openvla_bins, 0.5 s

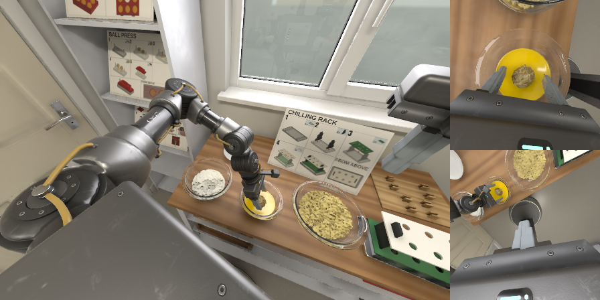R 253 20 223, 0 70 72, 82 41 -40, 0. L 148 196 615, 40 75 52, -40 65 -64, 75. Base. Head 34 46. Camera 644, 0 -70 -72

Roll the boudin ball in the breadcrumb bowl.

128 128 128 128 128 128 1 128 130 129 122 183 170 174 128 128 128 128 128
